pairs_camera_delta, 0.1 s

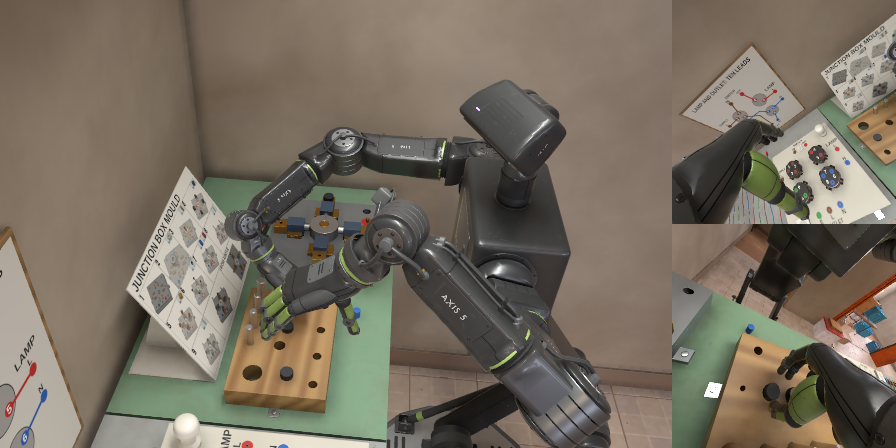R -102 176 1493, -3 77 63, 91 29 -31, 40, tips 15 19 124, 24 74 126, 6 74 125, -10 40 66, -21 39 60. L -34 142 934, -3 77 64, 99 8 -6, 96, tips 15 12 123, 21 -106 124, 4 -106 125, -13 -107 122, -28 -104 102. Base. Camera 1173, 3 -77 -63

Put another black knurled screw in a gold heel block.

R: position x=-1 y=+1 z=+2 grip=-1 thumb thumb_x=+0 thumb_y=+0 thumb_z=+0 index index_x=+0 index_y=+0 index_z=+0 middle middle_x=+0 middle_y=+0 middle_z=+0 ring ring_x=+0 ring_y=+0 ring_z=+0 little little_x=+1 little_y=+0 little_z=-1 | L: position x=+0 y=+0 z=+0 | base forward=+0 left=+0 turn_left=+0.0
